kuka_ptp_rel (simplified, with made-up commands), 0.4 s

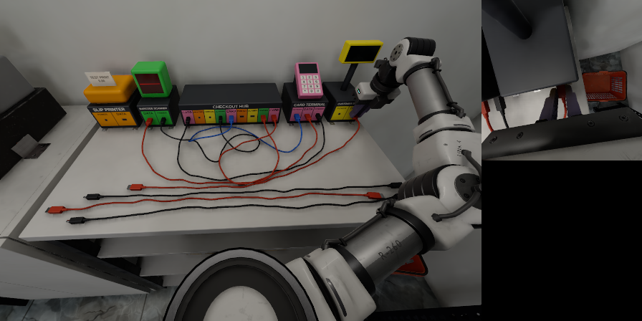R joints 70 97 -76 61 92 -88 -11, 798 -410 53, 30 1 -95, 4 -100 0, 16. Torso joints 623. Base. Head 0 49. Camera 249 0 427, 66 0 -75, 0 -100 0

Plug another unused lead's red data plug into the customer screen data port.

PTP_REL {A1 -0.38, A2 0.11, A3 -0.04, A4 -0.80, A5 0.18, A6 -0.60, A7 -0.15}
GRIP(28.5)
